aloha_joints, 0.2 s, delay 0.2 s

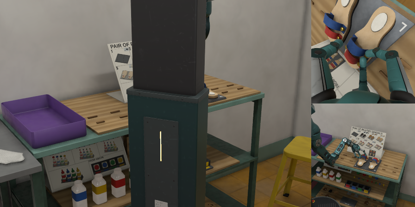R joints -48 22 97 -65 -86 -123, 514 227 73, 46 -22 -86, -77 37 -51, 44, tips 0 -63 153, 13 8 144, -10 6 144. Torso joints 585. Base. Camera -1228 -475 636, 86 40 -32, 42 -91 -1
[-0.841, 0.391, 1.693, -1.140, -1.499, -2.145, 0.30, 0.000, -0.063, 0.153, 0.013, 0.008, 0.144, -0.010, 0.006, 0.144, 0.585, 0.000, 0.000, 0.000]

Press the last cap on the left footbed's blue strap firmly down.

[-0.831, 0.410, 1.727, -1.132, -1.513, -2.196, 0.10, 0.000, -0.042, 0.149, 0.003, 0.002, 0.137, -0.001, 0.000, 0.137, 0.585, 0.000, 0.000, 0.000]
